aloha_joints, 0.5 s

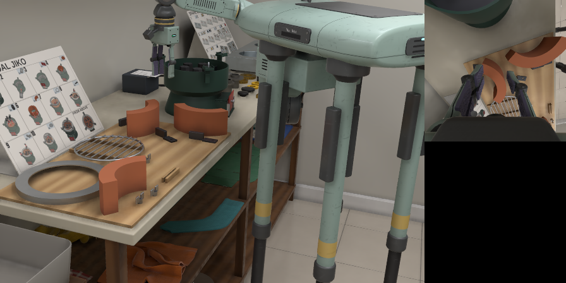R joints 37 119 -69 102 123 -102 148, 618 167 193, 1 0 -100, -96 -29 0, 47. Torso joints 601. Base. Camera -934 1023 606, 78 -53 -35, -55 -83 3
[0.642, 2.069, -1.199, 1.778, 2.141, -1.788, 2.576, 0.39, 0.601, 0.000, 0.000, 0.000]

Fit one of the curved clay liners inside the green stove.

[0.463, 1.998, -1.252, 1.878, 2.079, -1.717, 2.475, 0.39, 0.601, 0.000, 0.000, 0.000]
